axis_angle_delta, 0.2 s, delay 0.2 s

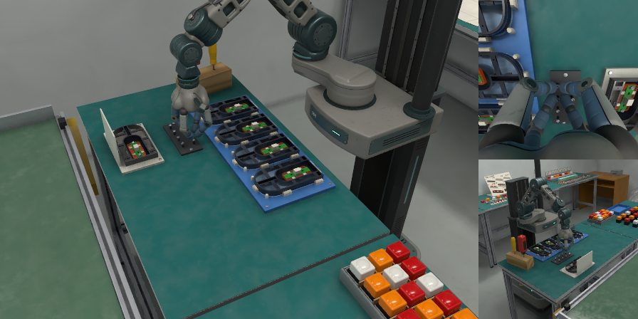R 512 -158 857, 0 0 -100, 68 -73 0, 15, tips 0 -17 157, 17 0 157, 0 17 157, -16 0 157. Base. Camera 936 941 1675, -37 -69 -62, -88 47 -1

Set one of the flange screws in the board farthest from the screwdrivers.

position: -0.1 -0.1 -2.3; rotation: 0.00 -0.01 1.00 0.5; gripper: 1.5; thumb: 0.0 0.0 0.0; index: 0.0 0.0 0.0; middle: 0.0 0.0 0.0; ring: 0.0 0.0 0.0
base: 0.0 0.0 0.0
